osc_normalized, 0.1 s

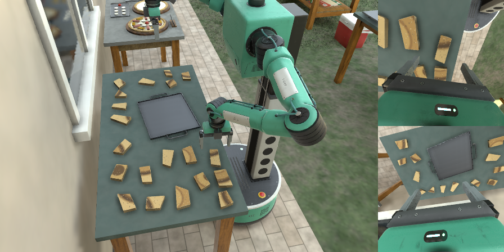R 489 -109 440, 0 0 -100, 0 100 0, 110. L 303 352 108, 0 -1 -100, -100 7 0, 110. Base. Camera 577 1217 1039, -13 -73 -67, -98 19 -1

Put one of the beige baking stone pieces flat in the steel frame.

[0.000, 0.000, 0.000, 0.000, 0.000, 0.000, -1.00, -0.007, -0.009, -0.005, -0.001, 0.002, -0.035, -1.00, 0.000, 0.000, 0.000]
